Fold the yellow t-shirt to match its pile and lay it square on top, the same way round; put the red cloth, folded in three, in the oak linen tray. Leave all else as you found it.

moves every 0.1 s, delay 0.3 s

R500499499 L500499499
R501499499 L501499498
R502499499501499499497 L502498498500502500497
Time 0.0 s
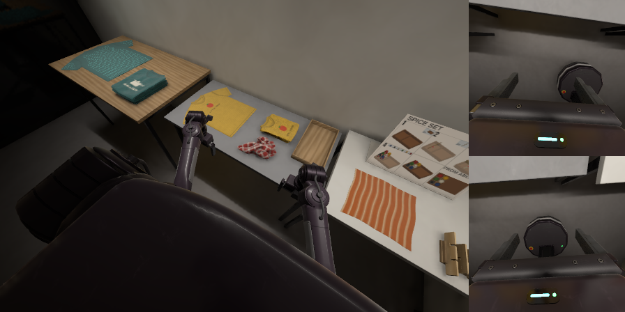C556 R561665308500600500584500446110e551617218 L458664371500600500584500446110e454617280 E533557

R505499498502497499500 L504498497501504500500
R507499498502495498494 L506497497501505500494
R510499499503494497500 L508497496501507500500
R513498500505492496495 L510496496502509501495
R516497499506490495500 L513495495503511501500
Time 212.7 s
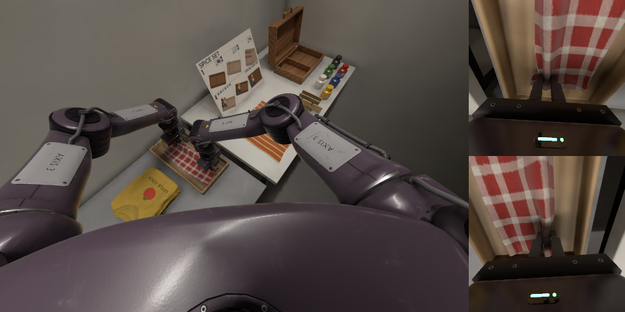C561 R470676331500600500558500581014e528563311 L418676366483598512442500419014e417563299 E494562

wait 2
L500500499500500500497
L500500499500500500493
L500500498500500500497
L500500498500500500493
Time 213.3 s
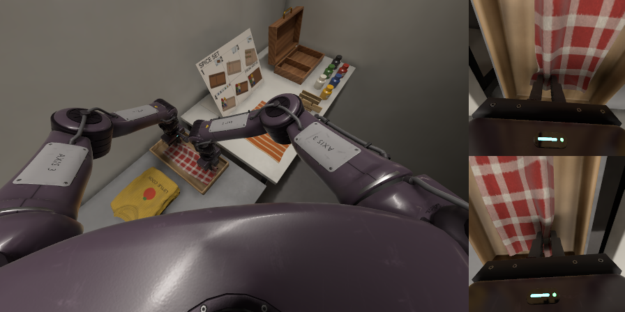C561 R470676331500600500558500581014e527563311 L418677367483598512442500419014e417563299 E494562

L500501499500500501497
hold
L501500498
R501499499 L501500498500500500509
hold
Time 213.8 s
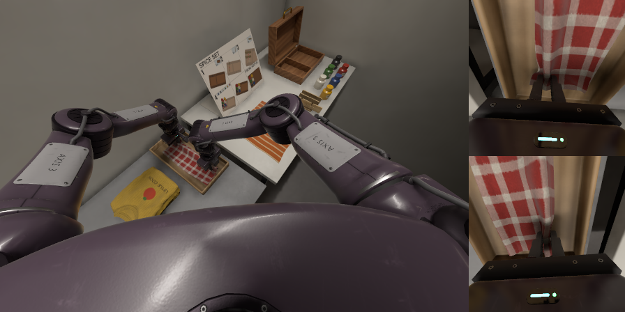C561 R470676331500600500558500581014e527563311 L418677367483598512442500419014e417563300 E494562

L500501498
hold
L501500498
hold
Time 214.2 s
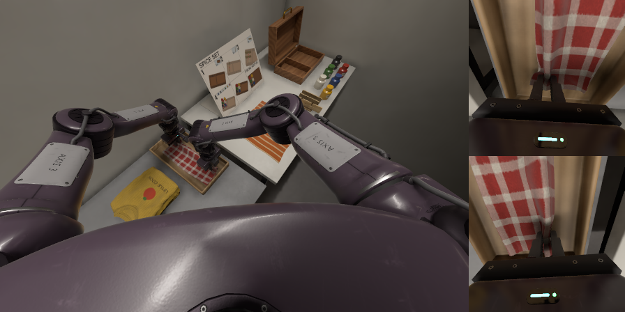C561 R470676331500600500558500581014e527563311 L418677367483598512441500419013e417563300 E494562

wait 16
R502499499500500501508 L501500498500500500509
R502499500 L501500499
R503499501500500500516 L502500500500500500517
R503499501 L503500500
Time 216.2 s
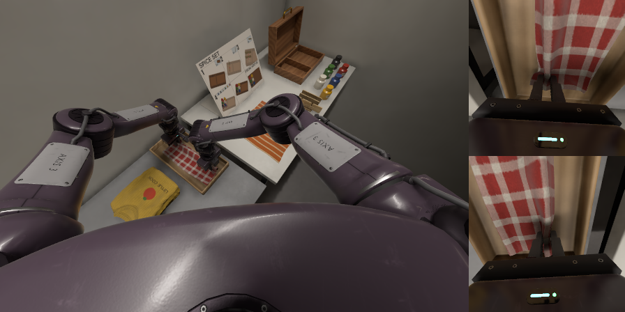C561 R470676331500600500558500581014e527563311 L418677367483598512441500419013e418563300 E494562

R502499501500500500517 L503500500500500500524
R502499501 L502500500
R503499501500500500508 L502500500500500500508
R503499501 L502500500
